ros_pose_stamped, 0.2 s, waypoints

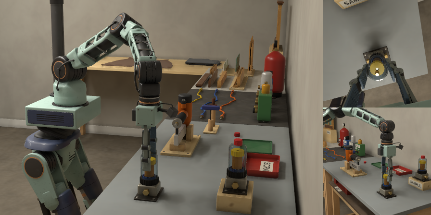R 485 -431 112, 1 0 -100, -1 -100 0, 53. Camera 877 -1858 636, -23 94 -23, 97 24 1
pose: {position: {x: 0.4854, y: -0.4305, z: 0.1121}, orientation: {x: 1.000, y: -0.003, z: 0.004, w: 0.001}}
gripper: {position: 0.0528}

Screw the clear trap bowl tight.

pose: {position: {x: 0.4846, y: -0.4300, z: 0.1101}, orientation: {x: 0.971, y: -0.239, z: 0.000, w: 0.000}}
gripper: {position: 0.0461}
